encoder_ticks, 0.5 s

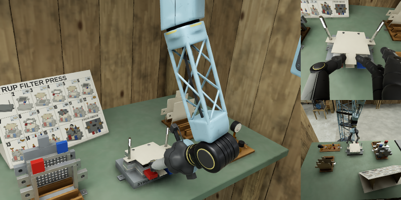R joints -51 83 1 120 24 -72 100, 481 361 942, 72 29 -63, 38 -92 2, 25, tips 0 -25 175, 30 94 177, 0 23 178, -30 95 176. Torso joints 901. Base. Camera -208 553 1481, 90 -18 -40, -17 -98 6
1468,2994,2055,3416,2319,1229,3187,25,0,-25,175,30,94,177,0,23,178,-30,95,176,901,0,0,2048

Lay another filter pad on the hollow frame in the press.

1470,3011,2057,3400,2318,1227,3186,10,0,-7,168,30,94,177,0,-9,164,-30,95,177,901,0,0,2048
